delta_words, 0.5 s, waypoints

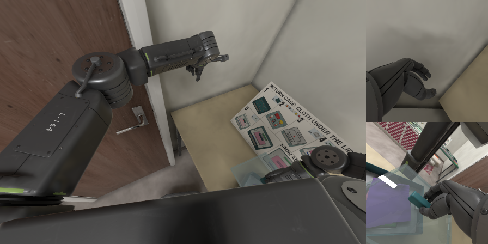R 321 531 55, -1 100 0, -92 -1 -40, 13, tips 13 27 104, 20 53 105, 5 53 105, -9 36 47, -18 35 43. L 60 382 498, 0 100 1, 22 1 -97, 28, tips 13 -19 104, 20 -59 105, 5 -60 105, -8 -34 55, -18 -33 50. Base. Camera 1514, 0 84 54, 100 0 0

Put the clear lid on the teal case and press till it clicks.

R right 20 down 25 near 61 ccw 23 close 12t502521491i499490497m500490495r500500500l500500500 L right 0 open 1t500500500i500499500m500500500l500500500
